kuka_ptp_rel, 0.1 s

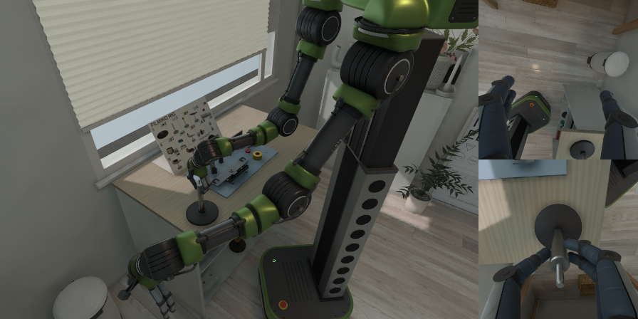R joints -27 13 79 -37 -77 -110, 546 -55 957, -1 0 -100, -77 64 1, 21, tips 0 -19 144, 12 18 145, -12 19 146. L joints 26 31 61 38 -71 109, 671 437 1020, 9 3 -100, 79 -61 6, 126, tips 0 75 145, 12 -74 147, -12 -74 147. Torso joints 823. Base. Camera 465 862 1803, -7 -79 -60, -100 9 1

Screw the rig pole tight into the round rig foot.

R: PTP_REL {A1 1.28, A2 -1.19, A3 1.58, A4 6.48, A5 5.00, A6 -12.45}
R: GRIP(21.3)
R: SET_thumb({thumb_x 0.0, thumb_y -1.5, thumb_z 1.2})
R: SET_index({index_x 0.0, index_y 0.1, index_z 1.1})
